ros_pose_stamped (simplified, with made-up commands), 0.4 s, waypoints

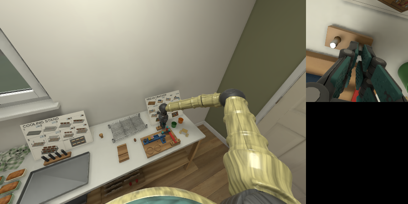R 762 -325 51, 0 0 -100, 9 -100 0, 9. Base. Camera 134 -27 862, 77 -24 -60, -30 -95 0
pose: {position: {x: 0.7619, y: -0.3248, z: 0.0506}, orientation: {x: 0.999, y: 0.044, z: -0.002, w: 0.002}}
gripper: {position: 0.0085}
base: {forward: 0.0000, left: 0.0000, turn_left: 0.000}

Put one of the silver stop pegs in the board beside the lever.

pose: {position: {x: 0.7615, y: -0.3242, z: 0.0700}, orientation: {x: 0.999, y: 0.044, z: -0.002, w: 0.002}}
gripper: {position: 0.0004}
